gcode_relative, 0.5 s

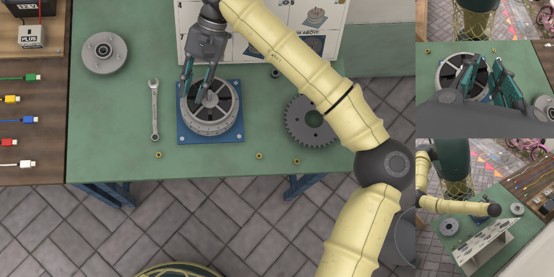R 660 128 135, -72 4 -70, 5 100 0, 27. Camera 310 -22 1115, 25 8 -97, 31 -95 0

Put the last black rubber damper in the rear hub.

G91 G1 X0.3 Y0.4 Z-7.5 A0.0 B0.0 C0.0 S0.5
